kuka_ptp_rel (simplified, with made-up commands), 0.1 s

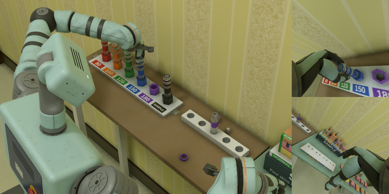R joints 129 134 -83 118 139 -107 47, 317 -471 329, 0 0 -100, 100 0 0, 81, tips 13 -10 103, 18 89 104, 3 90 105. L joints 88 80 -78 112 94 -104 134, 528 339 124, 0 -2 -100, -69 -73 1, 33, tips 13 -17 105, 20 -62 106, 6 -62 106. Torso joints 224. Base. Camera -212 -875 1237, 39 63 -67, 82 -57 -5

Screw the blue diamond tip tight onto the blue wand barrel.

R: PTP_REL {A1 0.00, A2 0.15, A3 -0.22, A4 0.23, A5 -0.19, A6 0.22, A7 -0.09}
L: PTP_REL {A1 2.40, A2 -1.93, A3 -3.10, A4 -2.08, A5 4.18, A6 -3.53, A7 7.70}
L: GRIP(33.2)
SET_torso({t1 1.3})
